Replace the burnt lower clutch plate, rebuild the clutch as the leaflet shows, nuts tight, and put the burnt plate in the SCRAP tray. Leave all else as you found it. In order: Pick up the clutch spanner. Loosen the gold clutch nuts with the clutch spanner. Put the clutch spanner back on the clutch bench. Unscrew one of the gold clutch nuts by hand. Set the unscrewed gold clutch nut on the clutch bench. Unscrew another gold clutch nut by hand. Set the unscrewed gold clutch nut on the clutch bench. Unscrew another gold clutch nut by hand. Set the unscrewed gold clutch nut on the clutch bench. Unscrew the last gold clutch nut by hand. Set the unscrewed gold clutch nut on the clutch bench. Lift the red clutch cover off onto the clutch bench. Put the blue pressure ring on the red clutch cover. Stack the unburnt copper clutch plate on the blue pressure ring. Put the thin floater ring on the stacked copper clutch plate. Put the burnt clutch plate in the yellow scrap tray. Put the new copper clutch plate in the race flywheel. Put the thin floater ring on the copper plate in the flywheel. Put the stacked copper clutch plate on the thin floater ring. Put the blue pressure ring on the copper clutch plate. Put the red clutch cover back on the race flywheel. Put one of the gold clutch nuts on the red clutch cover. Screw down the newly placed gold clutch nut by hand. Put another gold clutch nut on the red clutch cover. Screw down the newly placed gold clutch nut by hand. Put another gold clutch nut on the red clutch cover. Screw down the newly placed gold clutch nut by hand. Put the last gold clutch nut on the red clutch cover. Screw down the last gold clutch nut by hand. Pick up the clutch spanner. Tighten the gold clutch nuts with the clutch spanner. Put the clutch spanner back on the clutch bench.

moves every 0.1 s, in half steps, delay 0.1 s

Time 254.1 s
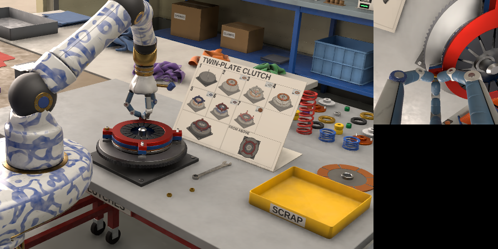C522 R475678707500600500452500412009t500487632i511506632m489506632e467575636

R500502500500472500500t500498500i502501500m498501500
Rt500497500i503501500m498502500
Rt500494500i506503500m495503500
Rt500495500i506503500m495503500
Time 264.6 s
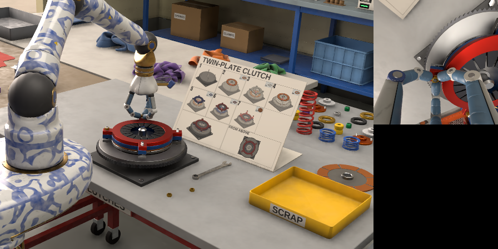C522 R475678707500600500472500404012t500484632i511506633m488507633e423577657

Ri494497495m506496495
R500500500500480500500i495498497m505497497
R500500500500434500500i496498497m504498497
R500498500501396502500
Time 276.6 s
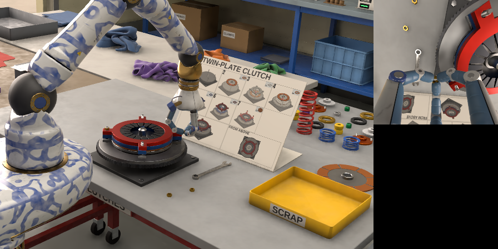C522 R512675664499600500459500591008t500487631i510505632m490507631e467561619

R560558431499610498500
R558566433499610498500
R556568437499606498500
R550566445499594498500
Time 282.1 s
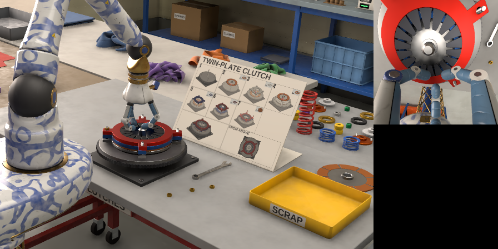C522 R471671668500600501542500409025t500480632i518510633m482511633e427552632

R411498541500576500500
R423498536500566500500
R443498526500550500500
R464500516500532500500
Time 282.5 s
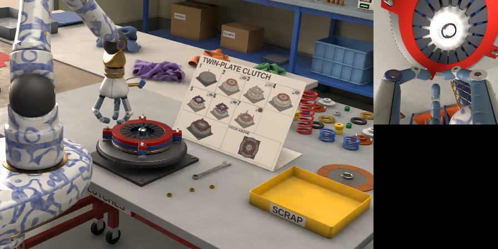C522 R454671676501600500492500400025t500480632i518510633m482511633e412553634

R481500509500516500500
hold
hold
hold
hold
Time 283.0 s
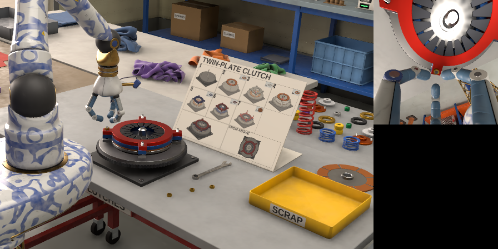C522 R450671678501600500482500402025t500480632i518510633m482511633e408553634

R500510497500500503500
R499520496
R499526496
R497526497
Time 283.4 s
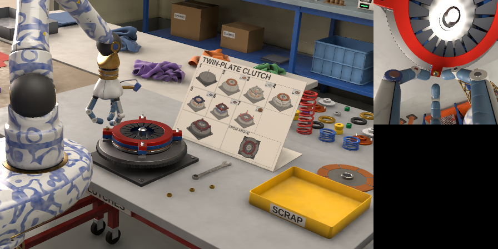C522 R450674677499600500482500402025t500480632i518510633m482511633e409554636

R499522498
R500518500t500503500i498499500m503498500
R500510500t500505500i496497500m504497500
Ri496497500m505497500
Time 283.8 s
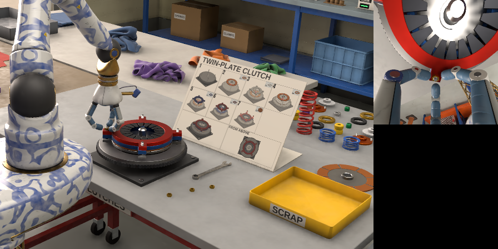C522 R450678677499600500482500402023t500482632i517510633m483510633e409556638

Rt500504500i496497500m505497500
Rt500504500i495498500m505498500
Ri495498500m505498500
Rt500498500i495498500m500500499
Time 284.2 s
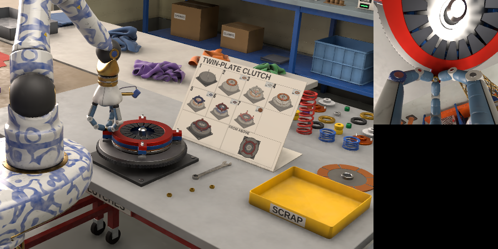C522 R450678677499600500482500402012t500486633i512507633m488507633e409556639

Rt500501499i498499498m503498498
Rt500503498i496497496m506497496
Rt500504498
R500500500500490500500
R500500500500450500500i496498497
R500500500500404500500m504497497
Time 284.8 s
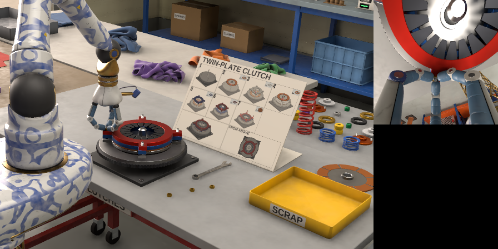C522 R450678677499600500484500401010t500487632i511506632m489506633e410556638

R502500499501382502500
R500502500501378502500
R500502500501378502500i497497498
R500500500501376502500
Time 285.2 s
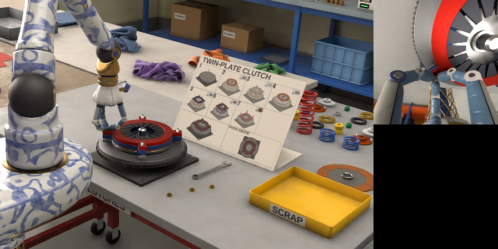C522 R450678677500600500558500418010t500487632i511506632m489506632e417554636

R500502500501376502500
R500502500501376502500
R500502500501378502500
R500502500501378502500
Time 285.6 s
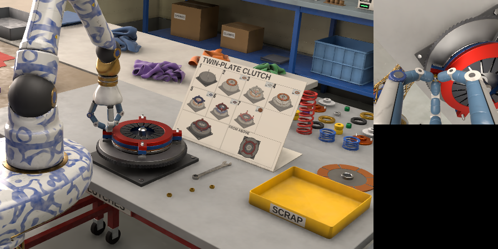C522 R450678677500600500600500495010t500487632i511506632m489506632e424552633

R499502498501378502500
R499502498501376502500
R499502498501376502500
R500502497500378500500e526502493
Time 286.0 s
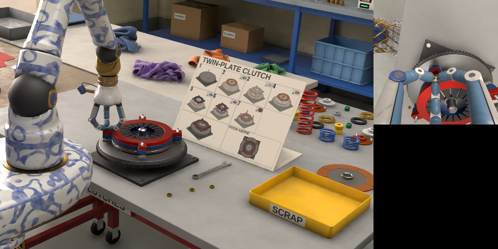C522 R450678677500600500567500575010t500487632i511506632m489506632e431551631

R500502497500378500500
R500502497501378502500
R500502497500378503500
R500502497500378500500
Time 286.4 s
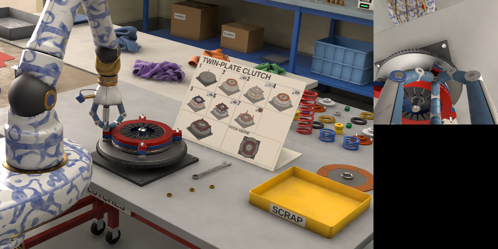C522 R450678677500600501483499599010t500487632i511507632m489506632e437551628

R500502497500376500500
R500502497501376502500
R502504499501378502500
R502504499501378502500
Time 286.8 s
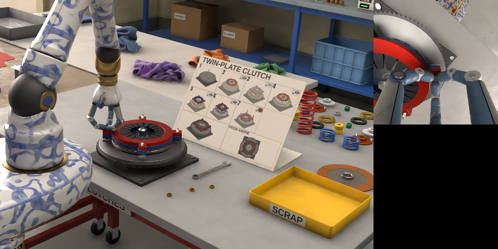C522 R450678677500600500412500548010t500487632i511507632m489506632e445552626

R502502499500376500500
R502504499500376500500i497496498m504499498
R502504499501376502500
R502504499501378502500t500502499i498497498m503499498
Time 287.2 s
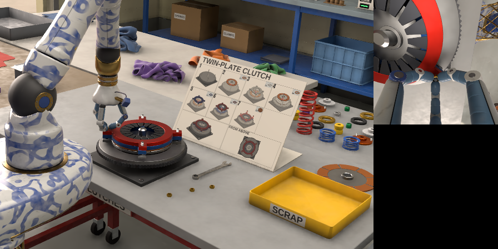C522 R450678677500600500408500462010t500487632i511507632m489506632e452554624

R502504499501378502500t500501500i499499500m501499500
R502504499501386502500t500499500i500501500m499500500e535516491
R502502499500426500500t500498500i501501500
R502502499500472500500t500497500i502501500m499501500
